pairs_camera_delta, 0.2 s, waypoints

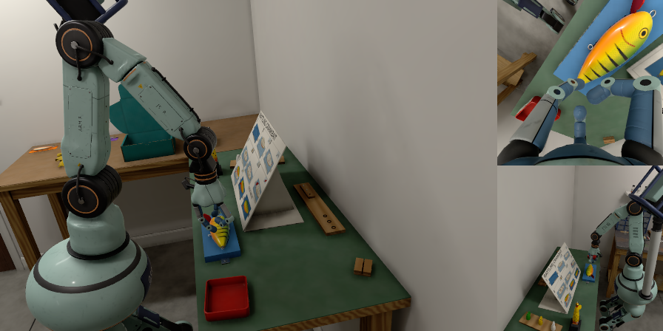R -97 174 1003, 10 91 40, 93 -23 29, 9, tips 0 0 147, 16 10 108, -16 9 108. Base. Camera 625, -10 -91 -40

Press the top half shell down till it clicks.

position x=+4 y=+19 z=-16 rotation rx=+1.6 ry=+16.1 rz=+6.9 grip=-1 thumb thumb_x=+0 thumb_y=+0 thumb_z=+0 index index_x=+0 index_y=+0 index_z=+0 middle middle_x=+1 middle_y=+0 middle_z=+0 | base forward=-1 left=+0 turn_left=+0.0
